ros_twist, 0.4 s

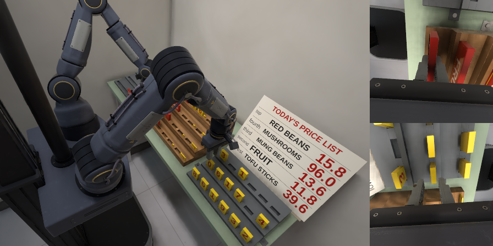R 468 -264 71, 0 0 -100, -100 -1 0, 27. L 389 141 55, 0 0 -100, 100 1 0, 11. Base. Camera 26 -630 737, 45 59 -67, 83 -55 8

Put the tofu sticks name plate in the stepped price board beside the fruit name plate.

right_twist: {linear: {x: -0.008, y: -0.013, z: -0.017}, angular: {x: 0.00, y: 0.00, z: 0.00}}
right_gripper: {position: 0.027}
left_twist: {linear: {x: -0.002, y: -0.020, z: -0.010}, angular: {x: 0.00, y: 0.00, z: 0.00}}
left_gripper: {position: 0.000}
cmd_vel: {linear: {x: 0.000, y: 0.000}, angular: {z: 0.000}}
